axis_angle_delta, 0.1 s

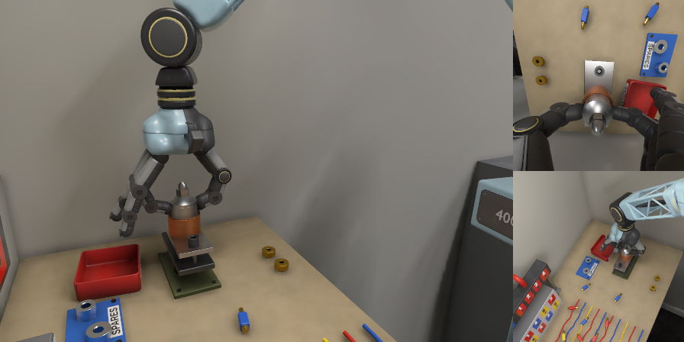R 635 -273 122, 1 1 -100, 99 17 1, 38, tips 0 -33 158, 30 96 176, 0 28 160, -30 105 172. Camera 666 325 368, -25 -92 -29, -97 26 0

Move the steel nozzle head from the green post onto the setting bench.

position: -0.2 0.0 4.2; rotation: 0.00 -0.05 -1.00 0.3; gripper: 2.3; thumb: 0.0 2.5 -1.3; index: 0.0 -0.1 0.1; middle: 0.0 -3.8 -2.5; ring: 0.0 0.3 -0.2
